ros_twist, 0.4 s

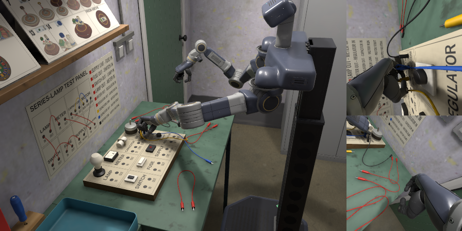R 551 -263 160, 0 0 -100, 91 42 0, 10, tips 17 29 106, 18 65 108, 6 43 74, -10 40 67, -21 39 60. L 648 173 52, 48 54 -68, -75 66 -1, 0, tips 15 -37 106, 19 -58 109, 7 -45 63, -10 -43 56, -22 -42 51. Base. Camera 79 1294 874, 29 -82 -50, -95 -30 -5

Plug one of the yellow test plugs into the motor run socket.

right_twist: {linear: {x: 0.000, y: 0.000, z: 0.000}, angular: {x: 0.00, y: 0.00, z: 0.00}}
right_gripper: {position: 0.010}
right_thumb: {thumb_x: 0.000, thumb_y: 0.000, thumb_z: 0.000}
right_index: {index_x: 0.000, index_y: 0.000, index_z: 0.000}
right_middle: {middle_x: 0.000, middle_y: 0.000, middle_z: 0.000}
right_ring: {ring_x: 0.000, ring_y: 0.000, ring_z: 0.000}
right_little: {little_x: 0.000, little_y: 0.000, little_z: 0.000}
left_twist: {linear: {x: 0.004, y: -0.001, z: -0.013}, angular: {x: 0.01, y: 0.00, z: 0.02}}
left_gripper: {position: 0.000}
left_thumb: {thumb_x: 0.000, thumb_y: 0.000, thumb_z: 0.000}
left_index: {index_x: 0.000, index_y: 0.000, index_z: 0.000}
left_middle: {middle_x: 0.000, middle_y: 0.000, middle_z: 0.000}
left_ring: {ring_x: 0.000, ring_y: 0.000, ring_z: 0.000}
left_little: {little_x: 0.000, little_y: 0.000, little_z: 0.000}
cmd_vel: {linear: {x: 0.000, y: 0.000}, angular: {z: 0.000}}
